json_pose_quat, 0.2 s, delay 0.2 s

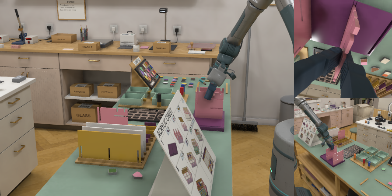R 474 -329 985, 34 4 -94, -12 99 0, 4. Base. Camera 203 1395 1522, 30 -91 -30, -95 -31 -1
{"arm": {"position": [0.474, -0.329, 0.985], "rotation": [0.173, -0.058, 0.983, 0.011], "gripper": 0.004}, "base": [0.000, 0.000, 0.000]}

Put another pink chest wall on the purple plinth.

{"arm": {"position": [0.474, -0.328, 0.976], "rotation": [0.173, -0.059, 0.983, 0.011], "gripper": 0.000}}
